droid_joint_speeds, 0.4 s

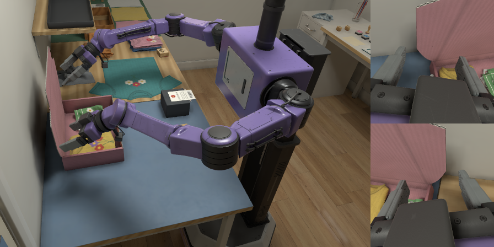R joints 67 67 110 83 -87 -35 6, 701 -388 187, 80 25 -54, 29 -96 0, 88. L joints 91 25 79 83 -127 -48 79, 710 21 189, 79 -28 -54, -34 -94 0, 89. Torso joints 730. Base. Camera 632 825 896, -28 -71 -64, -95 31 7

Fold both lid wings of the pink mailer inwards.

[-0.08, -0.23, 0.18, -0.32, 0.41, -0.13, -0.57, 0.06, 0.01, -0.12, -0.06, -0.30, 0.18, 0.36, -0.45, 0.05, 0.000, 0.000, 0.000, 0.000]
